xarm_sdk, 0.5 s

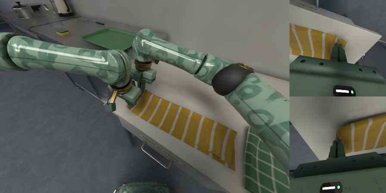R 552 19 846, -15 9 -98, -50 -87 -1, 3. L 475 61 847, 14 -10 -99, 51 86 -1, 2. Base. Head 0 50. Camera 225 0 1193, 64 0 -77, 0 -100 0
right.set_servo_cartesian([552.1, 18.6, 846.3, -179.7, 10.0, -30.0])
right.set_gripper_position(22)
left.set_servo_cartesian([474.9, 60.7, 846.6, -179.4, 9.7, 149.3])
left.set_gripper_position(15)
base.move(0.0, 0.0, 0.0)
head.move(-0.1, 50.0)

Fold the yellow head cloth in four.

right.set_servo_cartesian([539.1, -4.3, 907.1, -175.5, 9.8, -29.9])
right.set_gripper_position(26)
left.set_servo_cartesian([461.7, 39.3, 907.5, -183.5, 9.9, 148.9])
left.set_gripper_position(23)
base.move(0.1, -0.1, 0.0)
